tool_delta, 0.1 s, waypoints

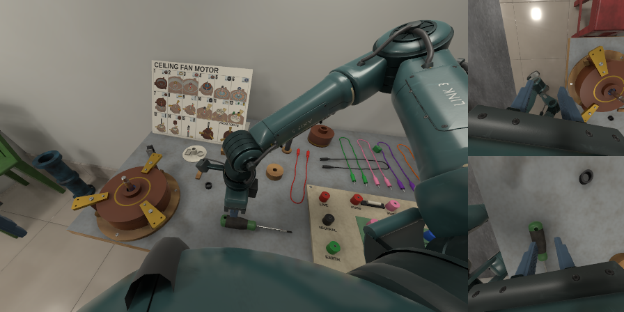R 2 434 235, -7 100 1, 10 0 99, 32. L -408 325 101, 0 100 0, 44 0 90, 46. Base. Head -18 46. Camera 507, 0 72 70, 100 0 0

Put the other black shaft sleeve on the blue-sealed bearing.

R554555503501498497499 L501500500500500500500 B500500500 E502497
